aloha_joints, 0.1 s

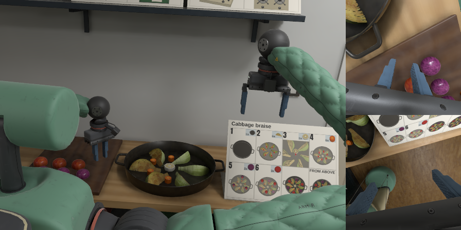R joints 163 77 -128 111 -64 116 -146, 529 -546 380, 0 0 -100, 0 -100 0, 110. L joints 105 34 -99 114 -79 84 -50, 670 29 87, 1 -1 -100, -78 63 -1, 32. Torso joints 535. Camera -409 -330 705, 93 6 -36, 9 -99 5
[1.836, 0.591, -1.732, 1.989, -1.387, 1.461, -0.880, 0.29, 2.842, 1.349, -2.235, 1.932, -1.124, 2.024, -2.543, 1.00, 0.535]

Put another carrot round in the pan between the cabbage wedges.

[1.846, 0.695, -1.741, 2.083, -1.386, 1.470, -0.935, 0.29, 2.841, 1.349, -2.236, 1.932, -1.125, 2.024, -2.544, 1.00, 0.535]
